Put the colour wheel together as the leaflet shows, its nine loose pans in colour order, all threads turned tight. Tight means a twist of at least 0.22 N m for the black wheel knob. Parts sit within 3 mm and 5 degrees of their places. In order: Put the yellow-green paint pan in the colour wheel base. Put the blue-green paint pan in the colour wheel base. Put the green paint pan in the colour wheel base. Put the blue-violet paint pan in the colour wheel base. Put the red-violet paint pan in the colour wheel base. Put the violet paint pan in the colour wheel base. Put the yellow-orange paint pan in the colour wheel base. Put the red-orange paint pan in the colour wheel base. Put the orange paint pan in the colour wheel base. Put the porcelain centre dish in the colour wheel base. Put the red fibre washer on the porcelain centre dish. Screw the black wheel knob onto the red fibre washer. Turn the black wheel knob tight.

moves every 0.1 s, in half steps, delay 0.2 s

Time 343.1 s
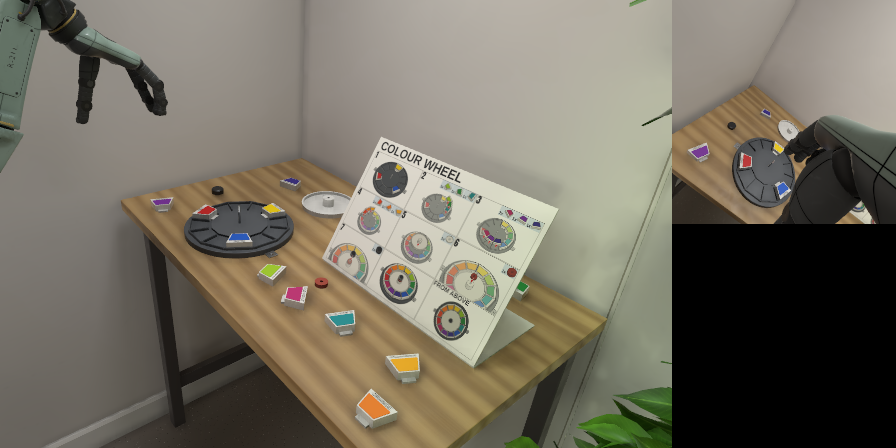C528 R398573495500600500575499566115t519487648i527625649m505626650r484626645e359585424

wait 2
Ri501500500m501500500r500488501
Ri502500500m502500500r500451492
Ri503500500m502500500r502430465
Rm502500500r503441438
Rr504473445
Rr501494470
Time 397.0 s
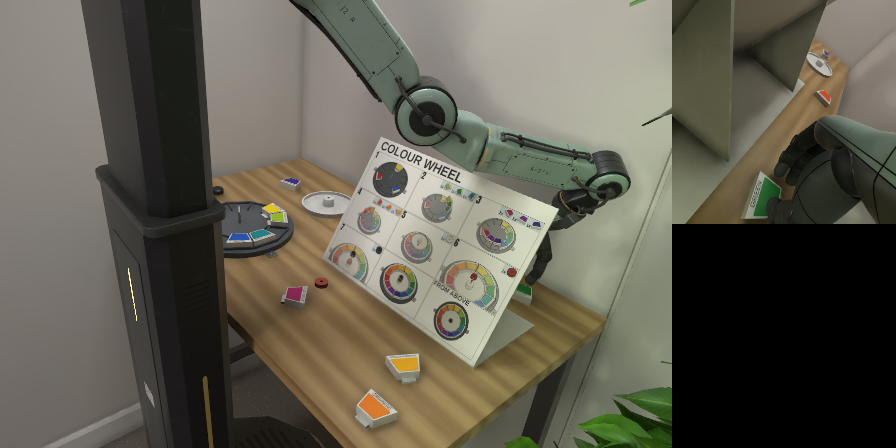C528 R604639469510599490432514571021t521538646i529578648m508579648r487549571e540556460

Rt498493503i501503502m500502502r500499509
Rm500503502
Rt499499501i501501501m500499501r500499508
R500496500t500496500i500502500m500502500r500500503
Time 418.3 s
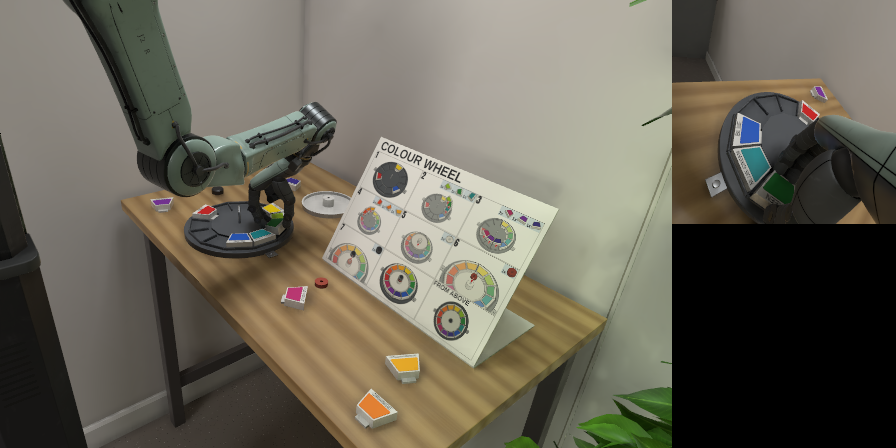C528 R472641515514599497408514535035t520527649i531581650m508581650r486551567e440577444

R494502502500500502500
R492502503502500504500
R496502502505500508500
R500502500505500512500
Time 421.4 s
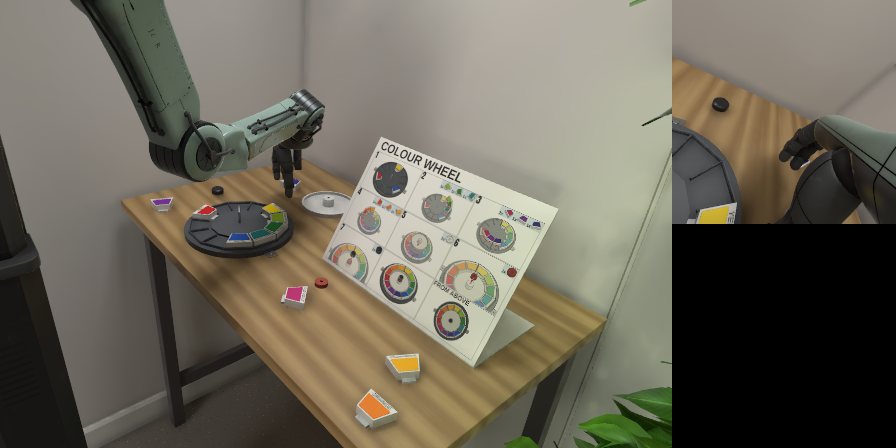C528 R474633560500600502484498599085t519504649i531608650m508608650r486548580e441574455

R503500574504550498500
R505500570502546498500
R505500568502544498500
R504504562504544498500
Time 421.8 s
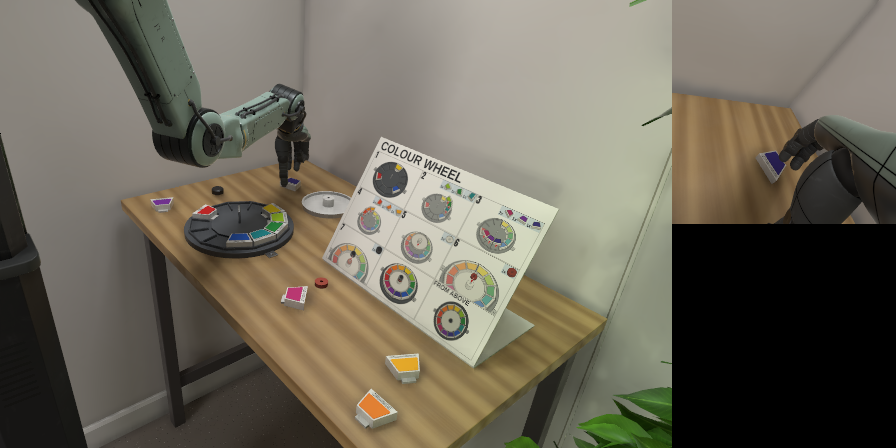C528 R475633576501600503522497598085t519504649i531608650m508608650r486548580e441571465

R504508556502540498500
R503512548502532498500
R502520534502524498500
R501526520500514498500
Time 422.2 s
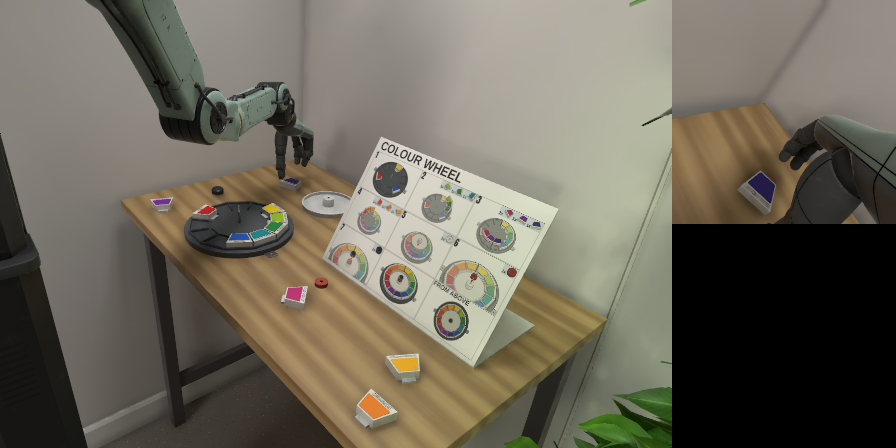C528 R476634588501600503547496588085t519504649i531608650m508608650r486548580e440567474

R501518508500506498500
R500506502
hold
hold
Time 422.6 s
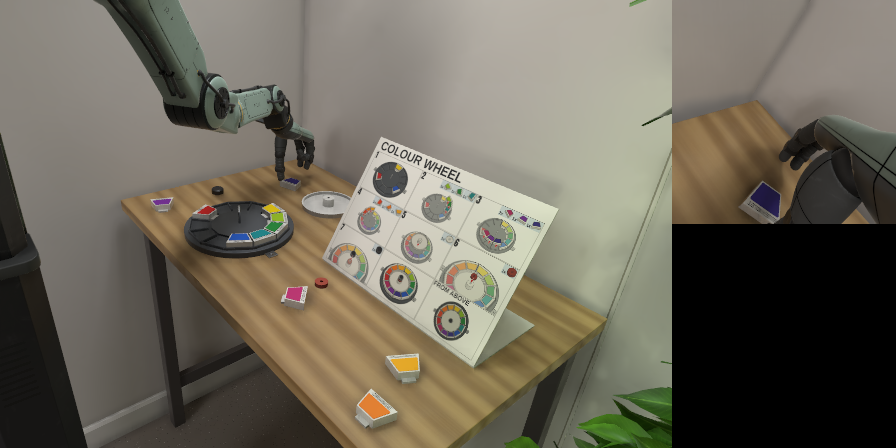C528 R476639592503600503555496583085t519504649i531608650m508608650r486548580e440562481

R500514498t500502500i500498500m500497500
R500528498502502500500t500505500i500494500m500493500
R500532500t500509500i500491500m500490500
R500530500t500510500i500489500m501489500
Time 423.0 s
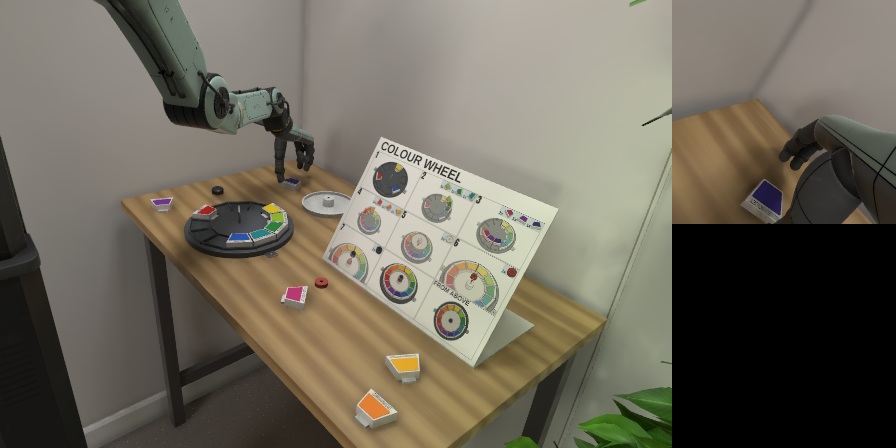C528 R476642592503600504555495583081t519505649i531606650m508605650r486548580e440562482

R500524500t500510500i500489500m501489500
R500516498t500509500i500489500m500489500
R502506500t500509500i500489500m500489500
R500502500t500509500i500489500m500489500
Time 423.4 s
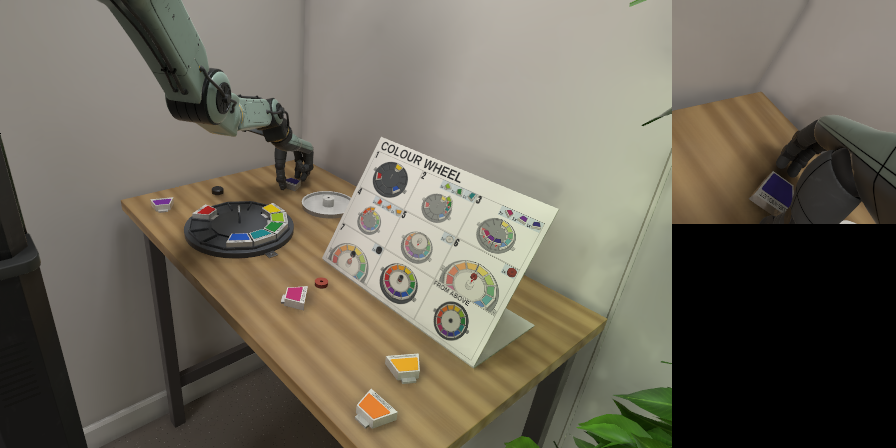C528 R476647592503600504556495583055t519517649i531592650m508591650r486548580e440560484

R500500500t500510500i500494500m500494500
Rt500511499i500494499m500493499
Rt500502499i500498499m500496498
Rt501507498i499496499m500493497r500500497
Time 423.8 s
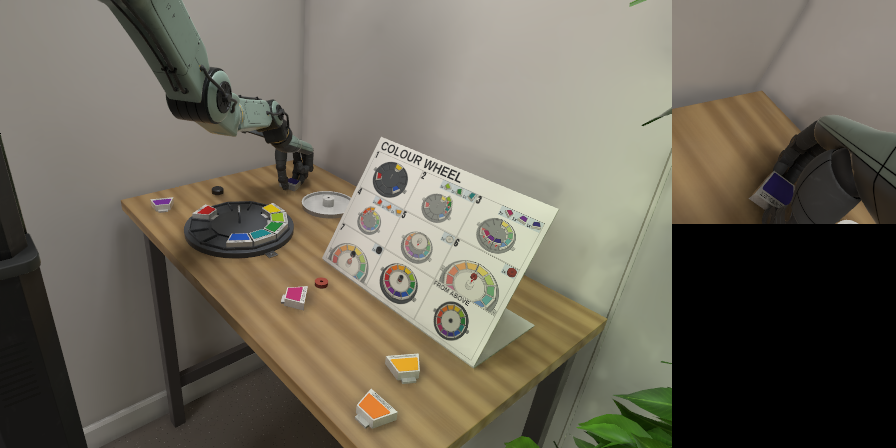C528 R476647592503600504556495583038t519525649i531582650m508584651r486548580e440560484

Rt501513497i499494499m499490496r500500496
R500498500t501516497i499494499
R500492500t501516497i499493499m499489497r500500496
R500488500
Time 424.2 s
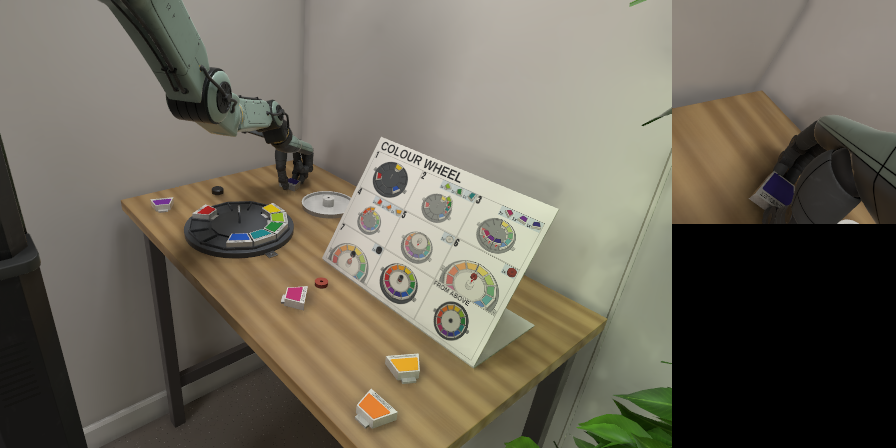C528 R476647592503600504556495583037t519525649i530580650m508583650r486548576e440560484

R500480500r500500497
R500472500m500489496r500501497
R500466498
R500468500r500501497
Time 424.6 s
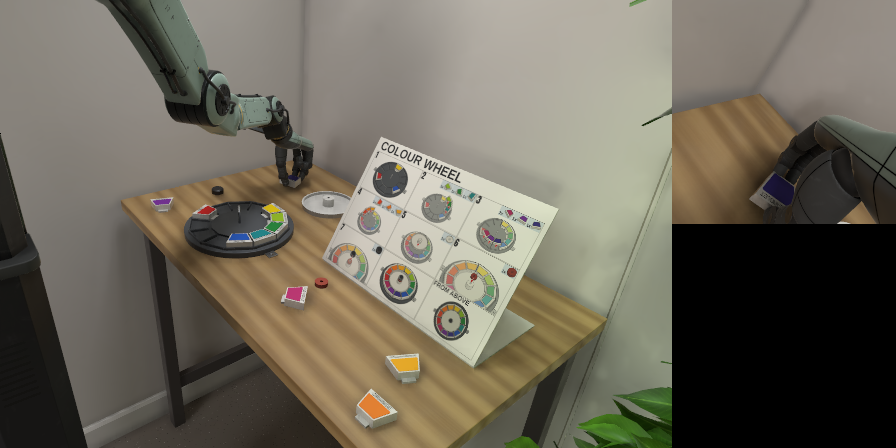C528 R476644592503600504556495583036t519525649i530580650m508582651r486548573e440561483

R500480500
Rr500501497
R500500500
hold
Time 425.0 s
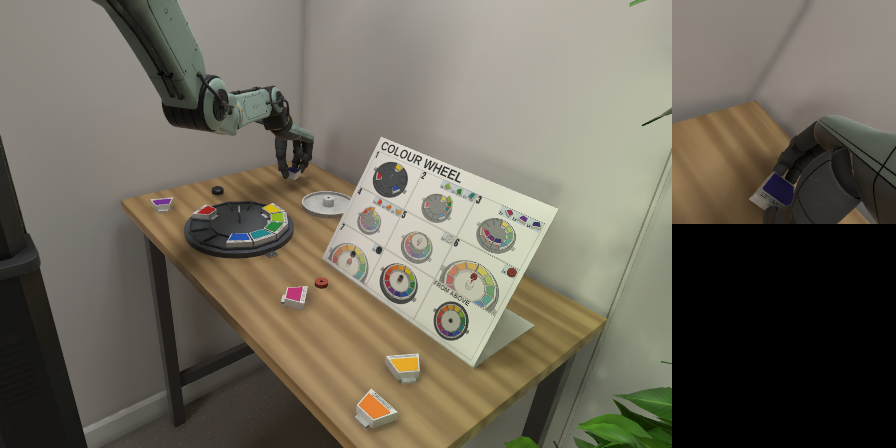C528 R476638591503600504556495583036t519525649i530579650m508582651r486550570e440563481

Rr500502499 B499500500
B493500500
B482500500
B470500500
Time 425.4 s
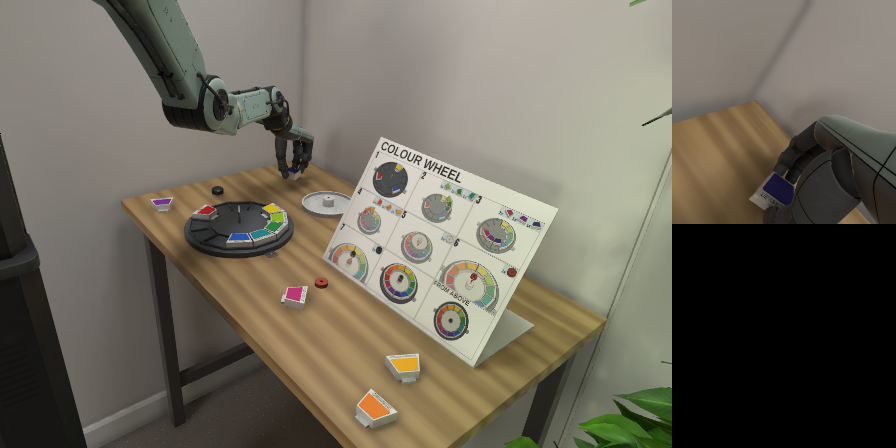C528 R475639591503600504556495583036t519525649i530579650m508582651r486552567e439563480

B460500500
B452500500
B447500500
B446500500
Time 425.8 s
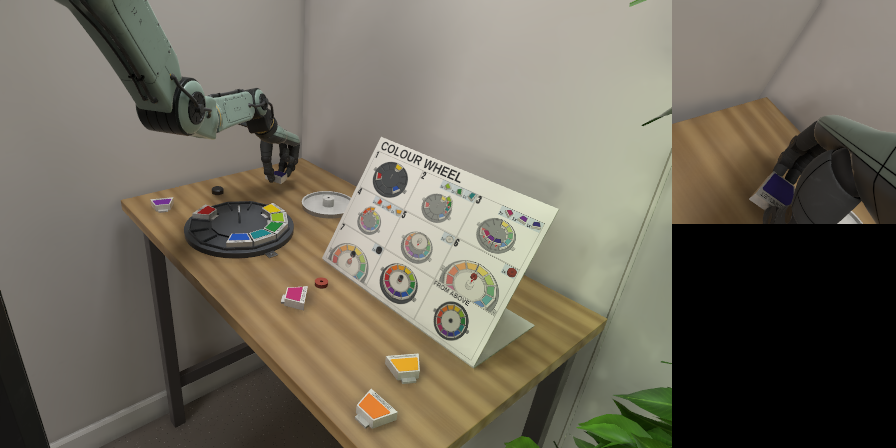C528 R464639583503600504556495583036t519525649i530579650m508582651r486552567e430563473

B449500500
B455500500
B464500500
B474500500
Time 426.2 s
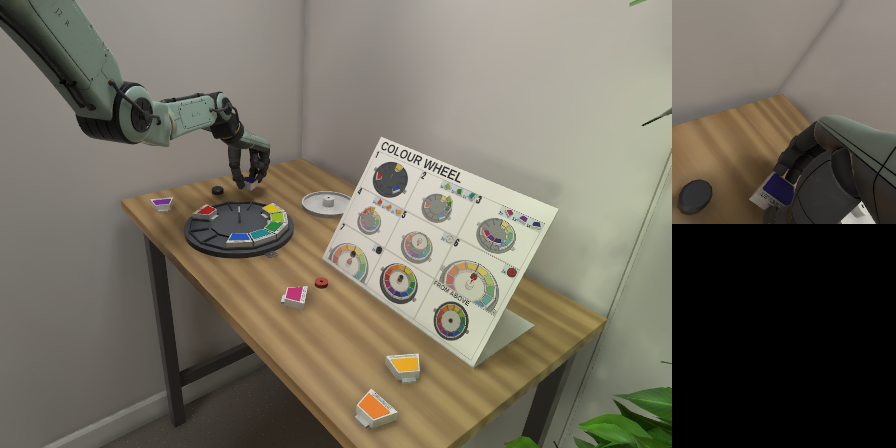C528 R446638568503600504556495583036t519525649i530579650m508582651r486552567e412563459

B486500500
hold
hold
hold
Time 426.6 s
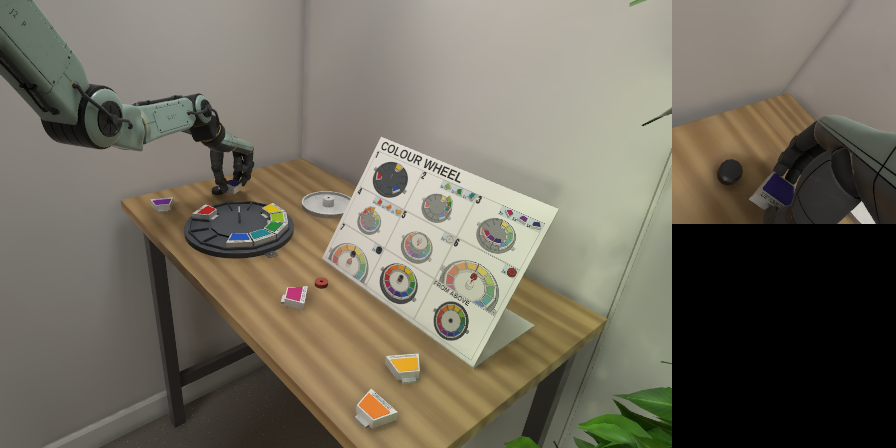C528 R438638563503600505556494583036t519525649i530579650m508582651r486552567e402563452

hold
hold
R492480478498498502500
R489466457496494502500
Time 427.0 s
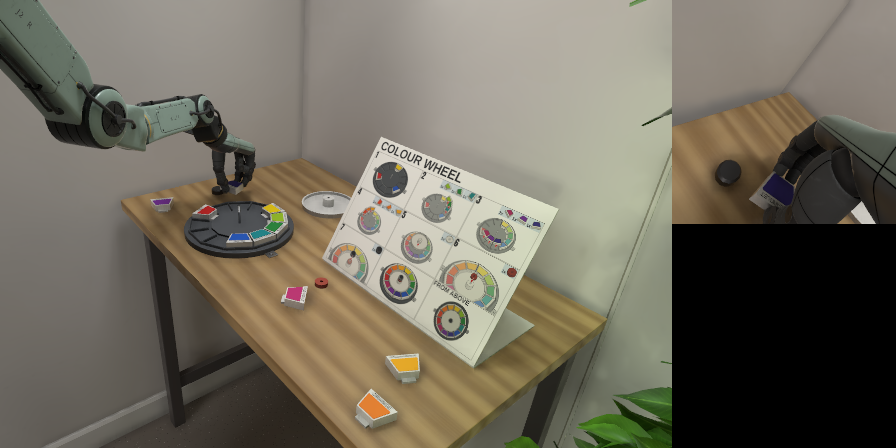C528 R439638563503600504556495583036t519525649i530579650m508582651r486552567e402563452

R484464439496492502500
R479466429494492504500
R476470417494490504500
R475474406494488504500
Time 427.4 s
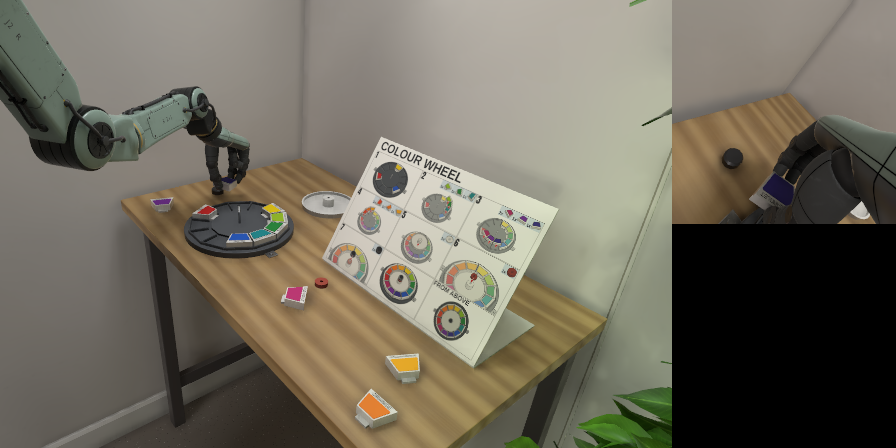C528 R435631551501600502552498586036t519525649i530579650m508582651r486552567e399570439

R479476395492488505500
R486474385492488505500
R501482380490488505500
R522502380488488507500
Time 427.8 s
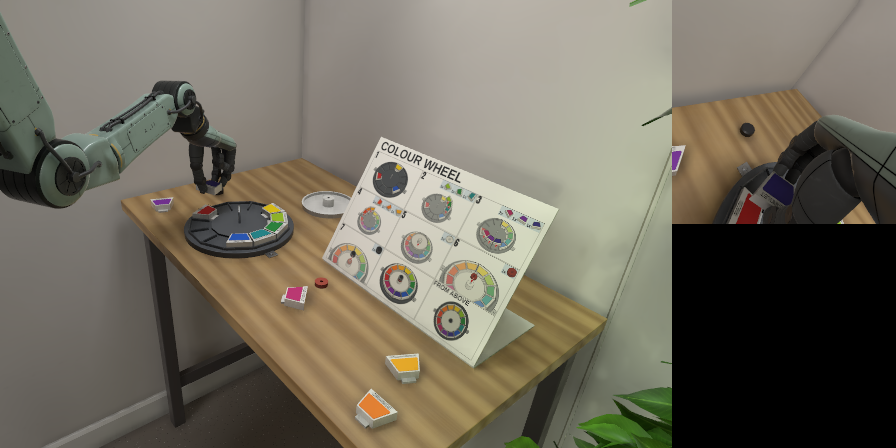C528 R430625528498600498544502590036t519525649i530579650m508582651r486552567e395577419

R539524393488490507500
R544544419490492505500
R540552445492494503500
R526546468494496502500
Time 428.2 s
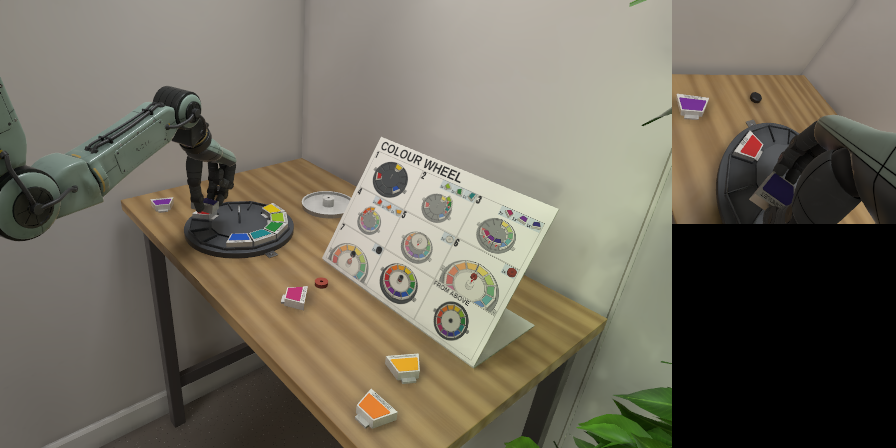C528 R437629505495600492537510593036t519525649i530579650m508582651r486552567e392580406

R513532483
R504516494
hold
hold
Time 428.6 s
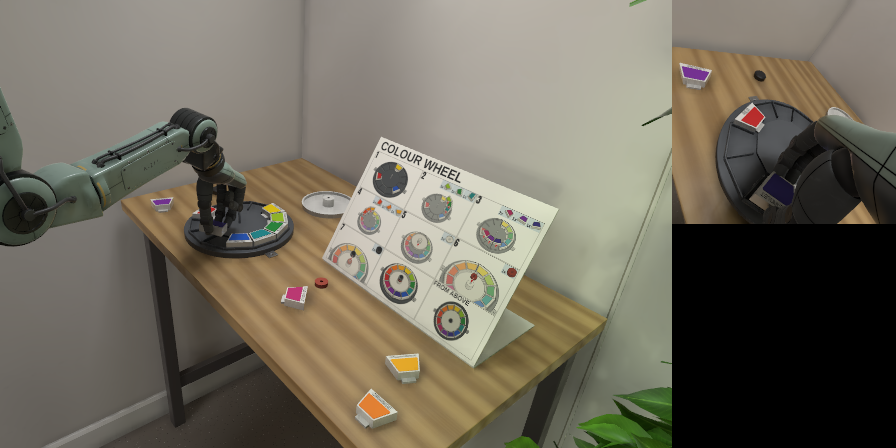C528 R441636501494599489535512593036t519525649i530579650m508582651r486552567e392580405

hold
R502512502500500496500
R502524504499500492500
R500526502
R500520500500500498500
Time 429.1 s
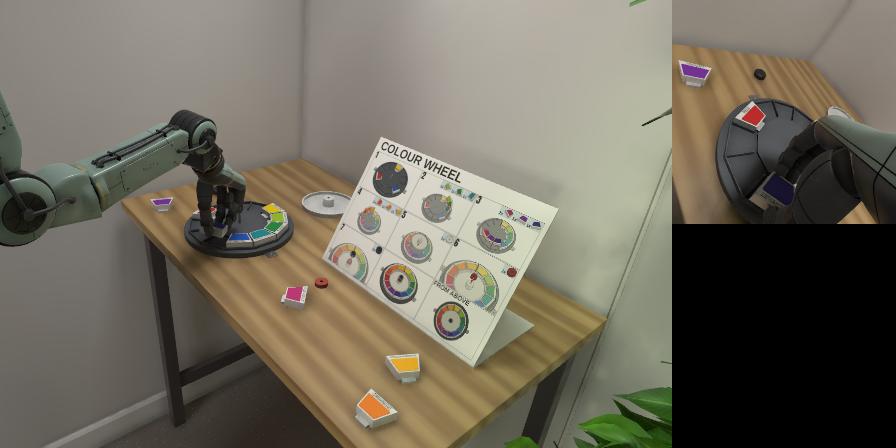C528 R441638501496599489535512593036t519525649i530579650m508582651r486552567e392580404

R500512502
R502508504
R503502508502500498500
R503500508504500498500
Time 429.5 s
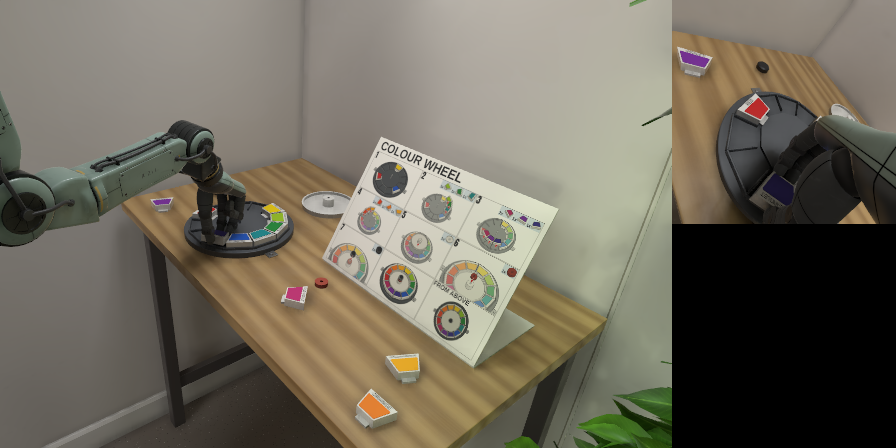C528 R441642501498599489535512593036t519525649i530579650m508582651r486552567e392580404

R500502504508500497500i500494498m499488495
R500504498512500495500
R500504496514500495500
R500504496514500495500
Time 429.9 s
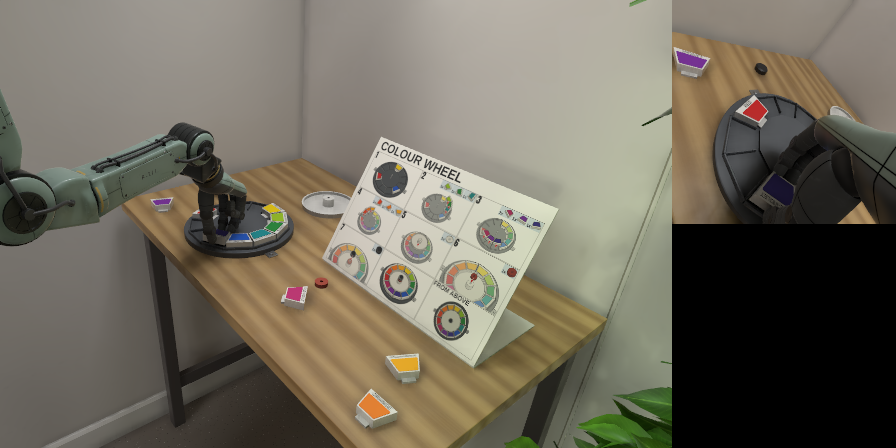C528 R441643503499600493535507593036t519525649i531579650m508582651r486552567e391580403

R500504494514500495500
R500504494512500495500
hold
R500502498502500500500
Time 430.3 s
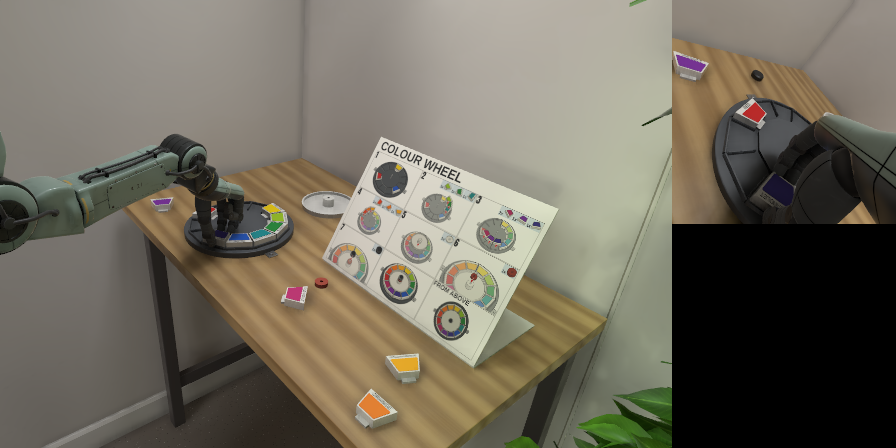C528 R441644502503600503535496593036t519525649i531579650m508582651r486552567e388580397

hold
hold
R500500500t500512498i500496499m500491497
Rt500504500i500499500m500497499
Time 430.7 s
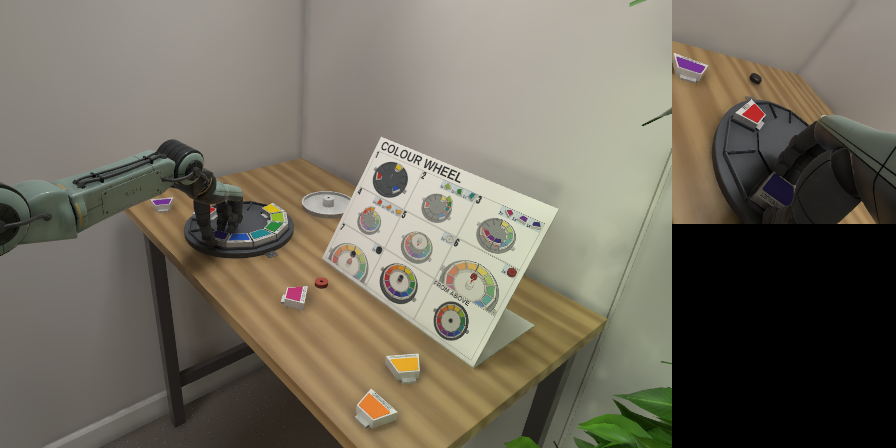C528 R441644502504600505535494593037t519525649i531579650m508582651r486552567e387580397

Rt500499500i500501500m500501500
R500498500
Rt500499500i500501500m500502500
R500496500i500501500
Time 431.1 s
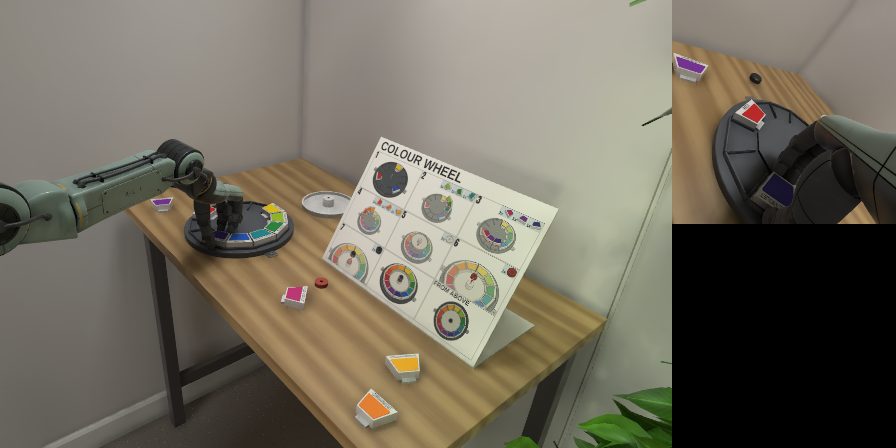C528 R441643502504600505535494593039t519523649i531580650m508583651r486552567e387580397

R500486500t500497500i500503500m500503500
R504474498500502500500t500494500i500509500m500508500r500498503
R515462485500512500500t500492500i500512500m500511499r500497507
R530458470498524500500t501491500i500513500m500512499r500497508
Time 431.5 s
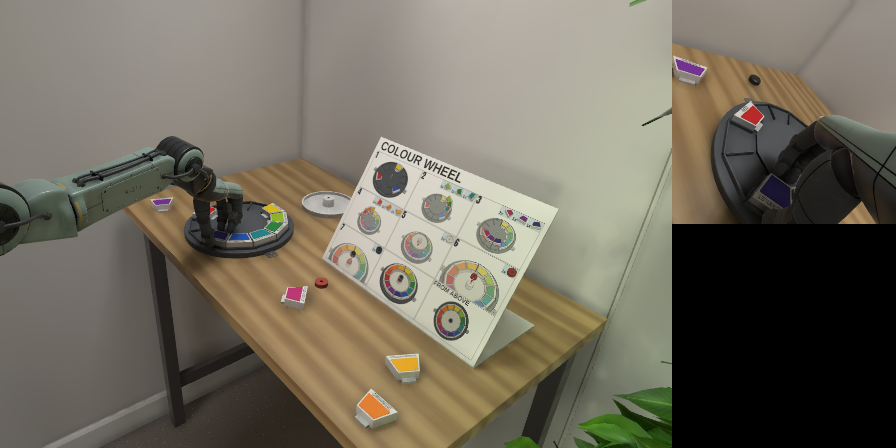C528 R442640502504600505536494593046t519520649i531584650m508587651r486552568e387580396

R554470448498540502500t501490500i500512500m500511499r500498508
R575484429498556502500t500489500i500512500m500510500
R582494418498562502500t500489500i500511500m500510500r500500504
R584496418498564502500t500494500
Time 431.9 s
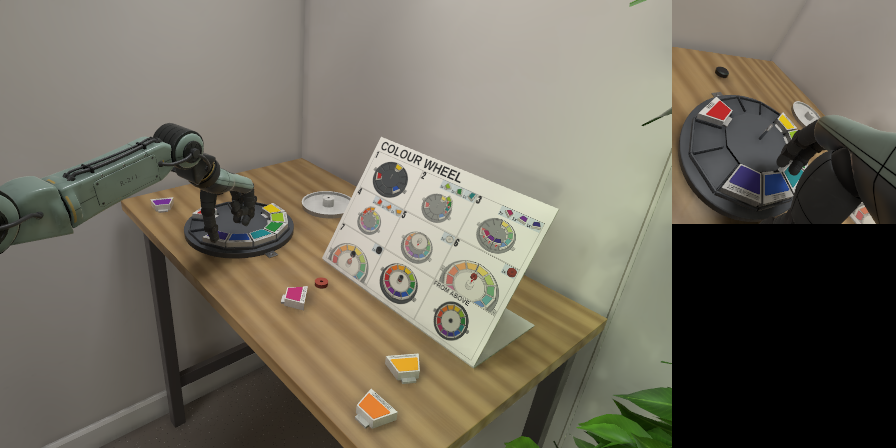C528 R453634491503600503561495579074t519508649i531601650m508601650r486548578e385580393

R584496418496566502500t500498500
R584496418496566500500t500501500
R584498418498564500500t500502500
R583502420498562500500
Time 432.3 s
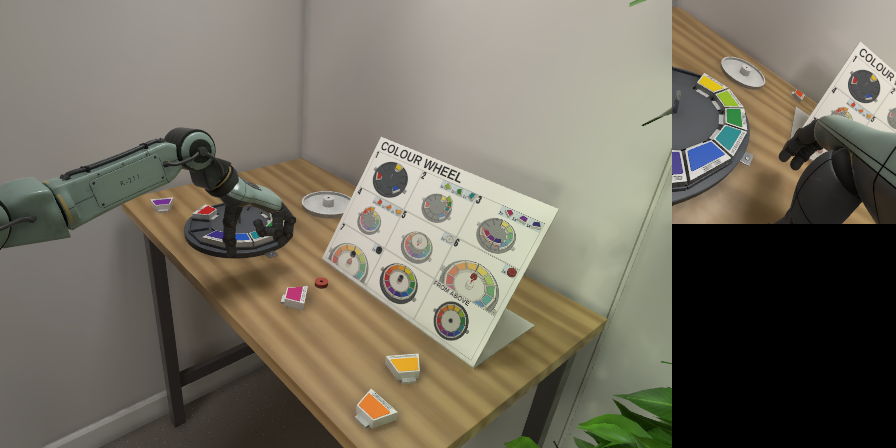C528 R471633472502600501591498541086t519503649i531608650m508608650r486548580e384580394

R573508429498556500500
R560512442498546498500
R537522461496530498500
R519526481496514498500
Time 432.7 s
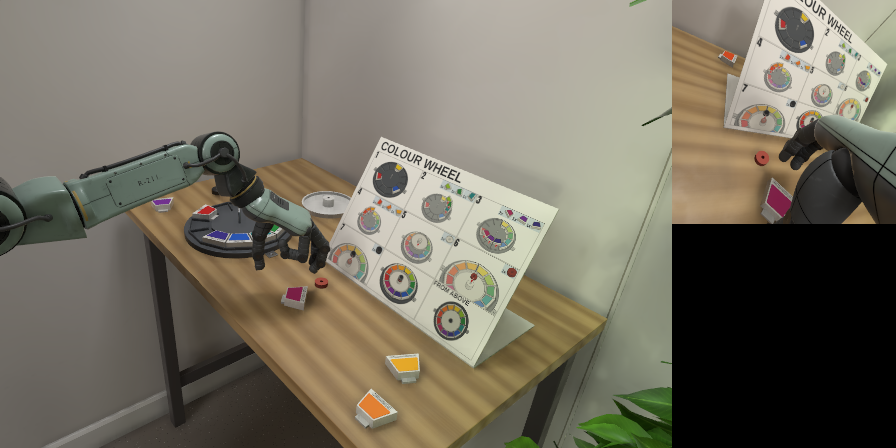C528 R487634457501600501600499500085t519504649i531608650m508608650r486549580e388580398

R508518493498506498500
hold
hold
hold
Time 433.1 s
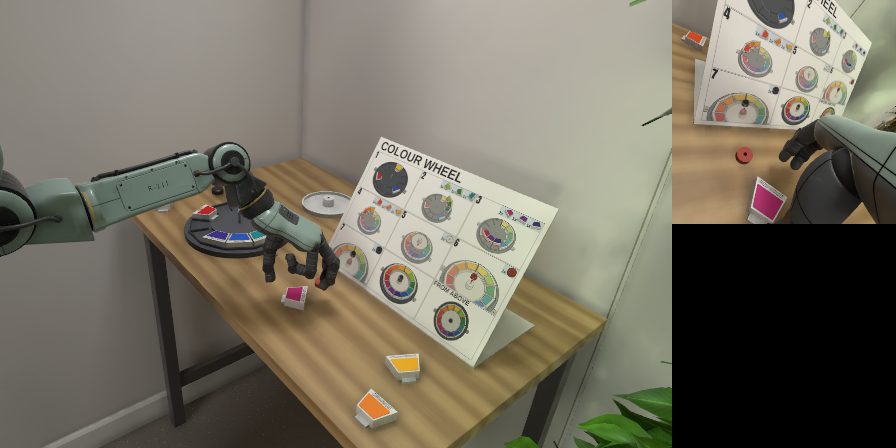C528 R489638454501600500600499493085t519504649i531608650m508608650r486549580e390580399

R500514498t500502500i500496500m500496500
R500528498500500502500t500506500i500493500m500493500
R498534498t500509500i500490500m500490500
R500532500t500511500i500490500m500490500
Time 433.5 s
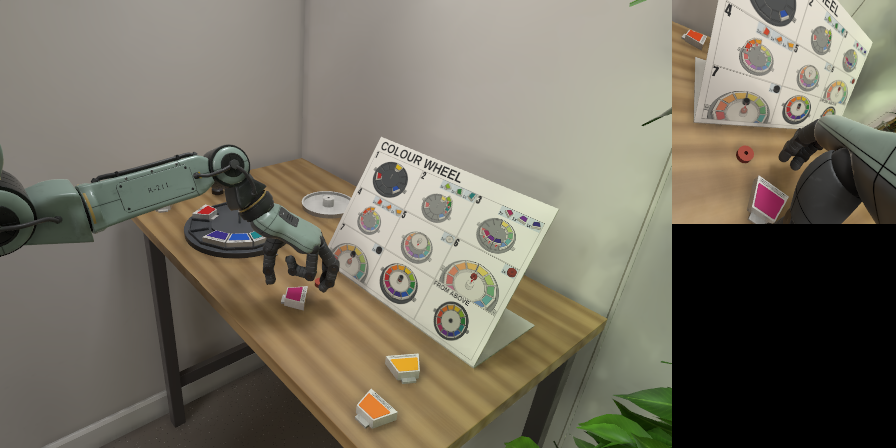C528 R489640454501600500600499493082t519505649i531606650m508606650r486549580e390580399

R500526498t500510500i500489500m500489500
R500516500t500510500i500489500m500489500
R500508500t500509500i500489500m500489500
Rt500509500i500489500m500489500
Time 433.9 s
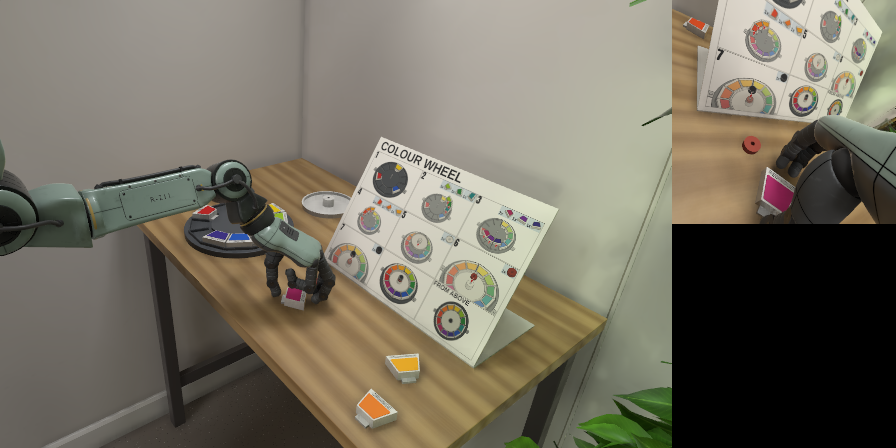C528 R489647454500600500600499493053t520519649i531591650m508591650r486549580e390580399

R500500500t500510500i500495500m500494500
Rt500511500i500495500m500495500
Rt500502499i499498499m500499499
Rt501506498i499494499m500495498r500500498
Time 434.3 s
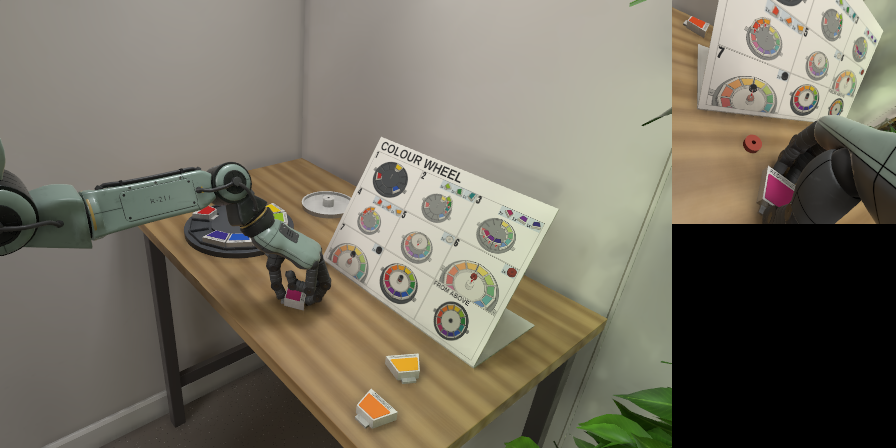C528 R489647454501600500600499493037t520526649i531582650m508582650r486549580e390580399

Rt501512497i499492498m500492497r500500496
Rt501515497i499492498
R500494500t501516497i499491498m500492498r500500496
R500486500r500500497
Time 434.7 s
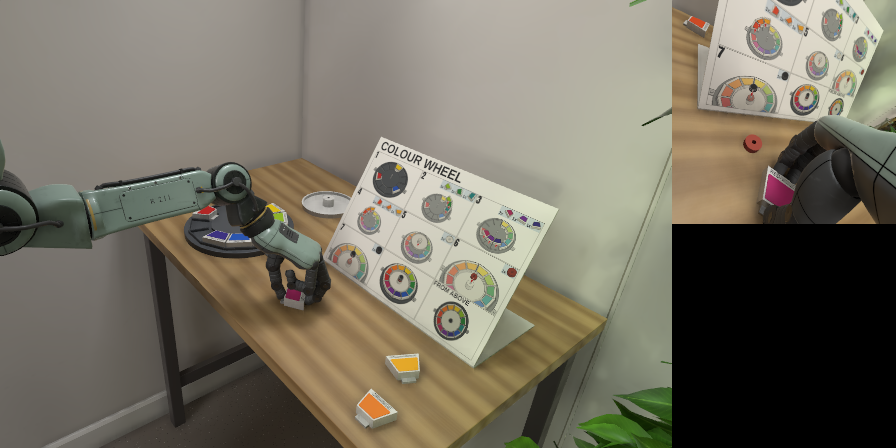C528 R489647454501600500600499493035t520526649i531581650m508581649r486549577e390580399

R500478500r500500497
R500472500r500501497
R500468500
R500468500t502517496r500501497
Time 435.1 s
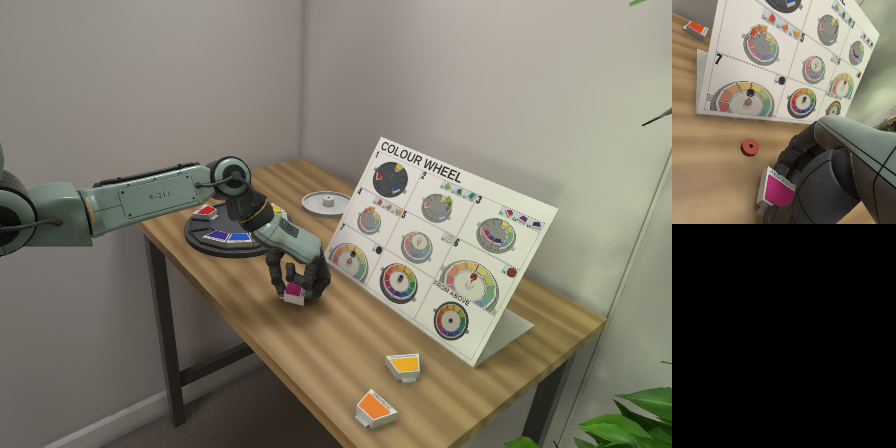C528 R489643454501600500600499493035t519526649i531580650m508580650r486549572e390580399

R500480500
Rr500501497
hold
hold
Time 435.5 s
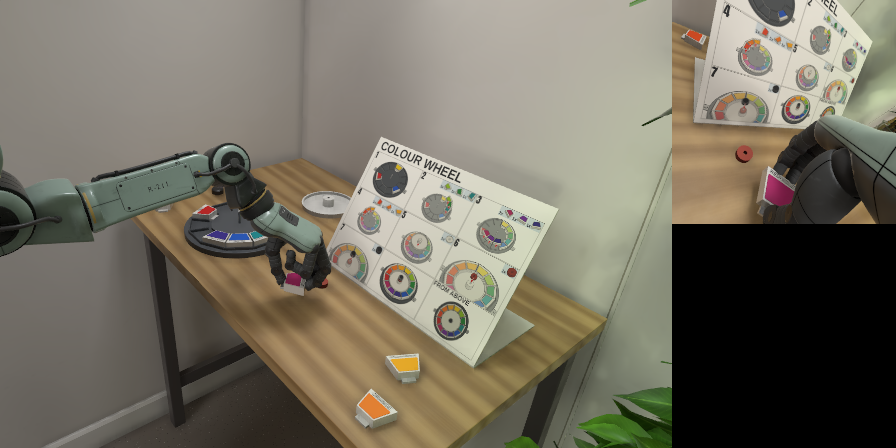C528 R489638454501600500600499493035t520526649i531580650m508580650r486550570e390580399

R485486509500486502500t501516497r500501499
R467476520500470504500
R456480527500460504500
R450488532500454506500
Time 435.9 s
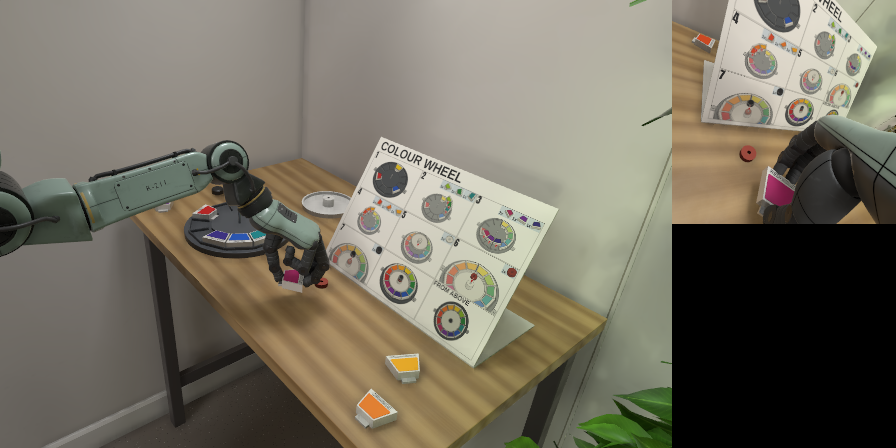C528 R485636456499600500600501504035t520526649i531580650m508580650r486551567e388580397

R440494536499446508500
R437494543498442506500
R435496543498438506500
R433496543499438508500
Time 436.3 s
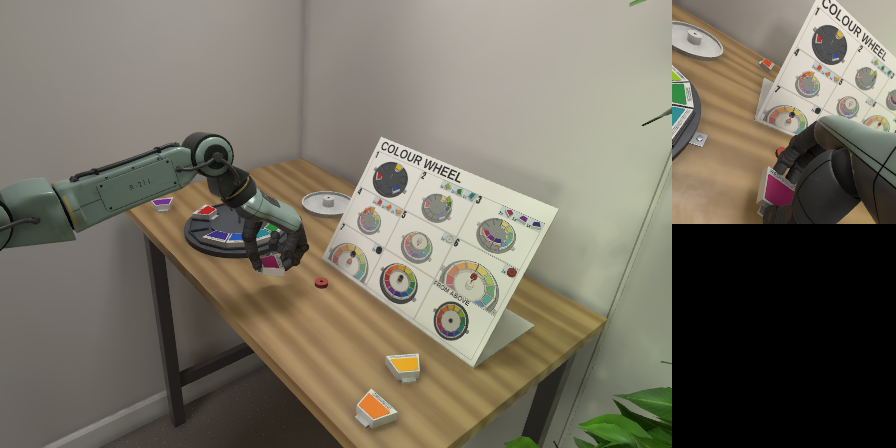C528 R473634464496600497591505542035t520526649i531580650m508580650r486551567e384580394

R431494543498438506500
R429496541498438506500
R429498541498438504500
R429496539500438504500
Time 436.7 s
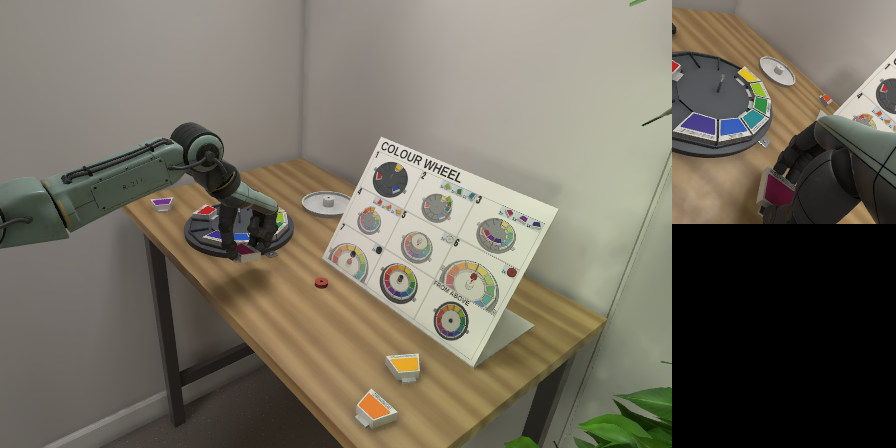C528 R458633473495600492561509579035t520526649i531580650m508580650r486551567e383580393

R428496537500438504500
R428496535502438502500
R432496531504444502500
R438498526506450502500
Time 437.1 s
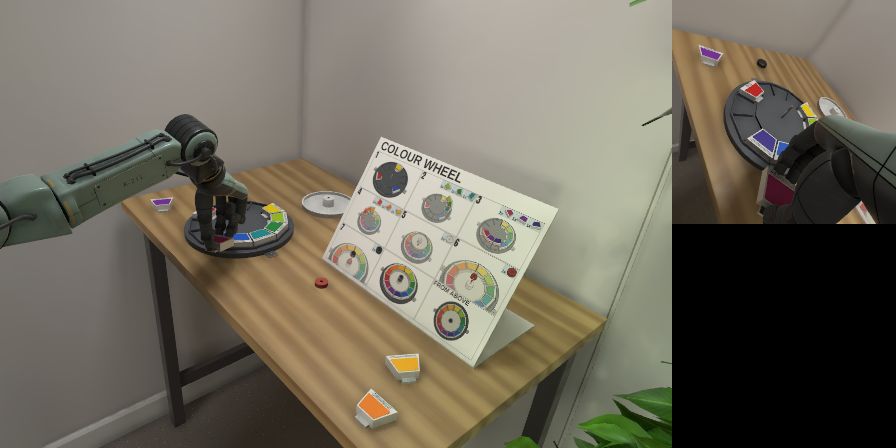C528 R442632481499599490519510598035t520526649i531580650m508580650r486551567e384580393

R445498520508456503500
R453498513508462503500
R472498508504478504500
hold
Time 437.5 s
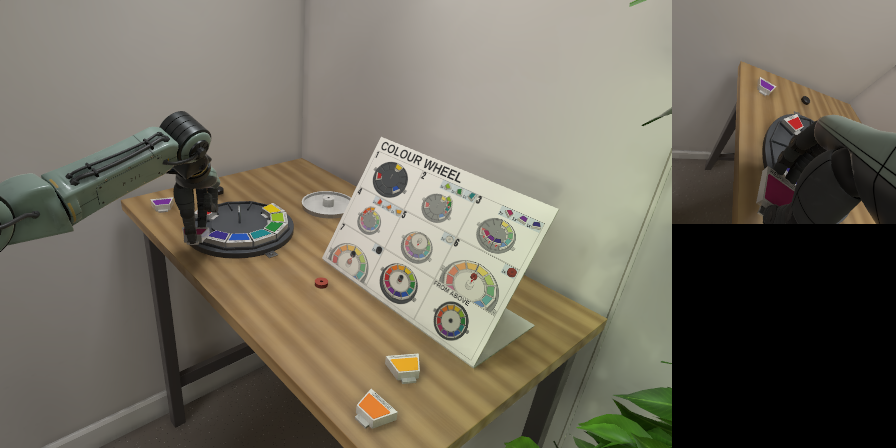C528 R430632486501600495485505599035t520526649i531580650m508580650r486551567e384580393

R500500500500500502500
hold
hold
B500500495
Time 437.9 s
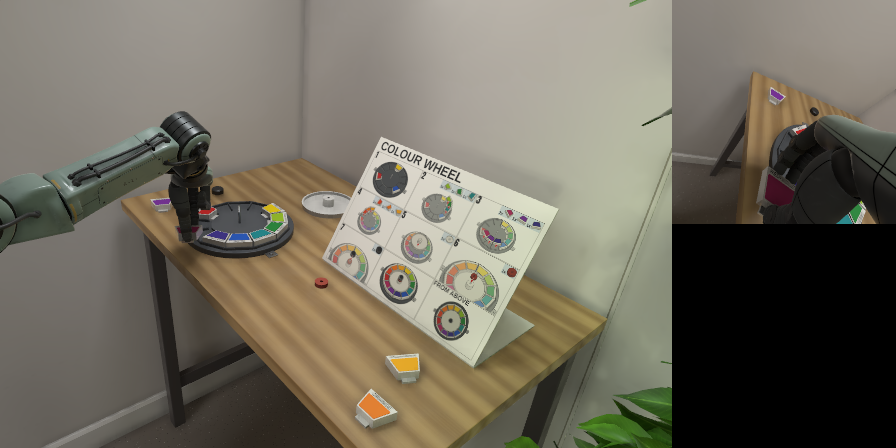C528 R429632486500600495482505598035t520526649i531580650m508580650r486551567e385580394

B500500486
B500500475
R502500500 B500500466
B500500458
B500500451
